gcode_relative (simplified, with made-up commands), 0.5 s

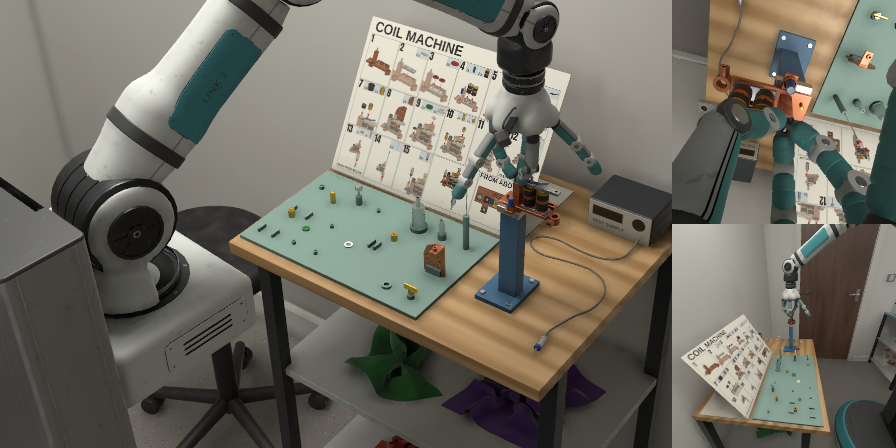R 671 -121 236, 0 0 -100, 54 84 0, 7, tips 0 -11 145, 105 -34 136, 8 10 146, -7 9 145, -106 -34 135. Base. Camera -444 -944 1162, 54 60 -59, 71 -70 -6

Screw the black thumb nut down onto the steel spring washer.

G91 G1 X0.0 Y0.0 Z-0.9 A-0.3 B-0.3 C-10.6 S0.0
M100 (thumb) 0.0 0.4 0.9
M100 (index) -9.5 2.8 5.5
M100 (middle) -0.8 0.6 0.3
M100 (ring) 0.1 0.3 0.9
M100 (little) 9.5 2.8 5.5
